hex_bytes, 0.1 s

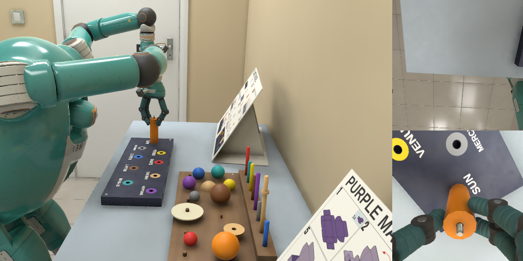R -140 407 1296, 0 100 0, -85 0 52, 20, tips 0 -19 145, 12 18 146, -12 20 146. L -186 291 1503, 0 100 0, -1 0 -100, 126, tips 0 75 145, 12 -74 147, -12 -74 147. Base. Camera 508, 1 32 95, 100 -3 0

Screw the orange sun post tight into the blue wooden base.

8008008007FD805A90F4E800800800800800800800800800800800800800800800000800800800800800800800800800800800800
